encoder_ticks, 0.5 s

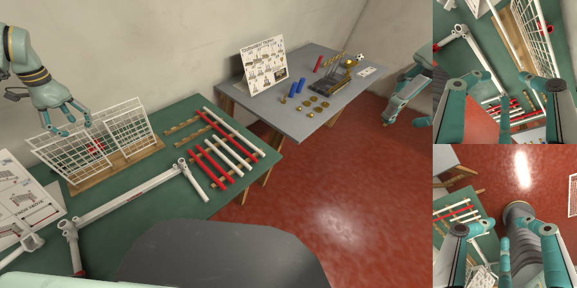R joints 130 59 -102 107 -113 134 6, 405 -329 485, 0 0 -100, -99 10 0, 40, tips 0 -28 147, 25 14 147, -24 14 147. L joints 82 66 -68 83 -143 133 12, 480 493 320, -2 -1 -100, 71 70 -2, 56, tips 0 36 147, 31 -18 147, -31 -18 147. Torso joints 407. Base. Head 5 49. Camera 102 7 709, 65 6 -76, 9 -100 0
3527,2716,891,3265,759,3569,2116,40,0,-28,147,25,14,147,-24,14,147,2987,2802,1275,2998,416,3565,2181,56,0,36,147,31,-18,147,-31,-18,147,407,0,0,2048,2104,2605

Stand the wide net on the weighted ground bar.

3529,2717,891,3267,760,3570,2117,41,0,-28,147,25,14,147,-24,14,147,3042,2612,1226,2529,397,3447,1968,56,0,37,147,32,-18,147,-31,-17,147,407,0,0,2048,2104,2605
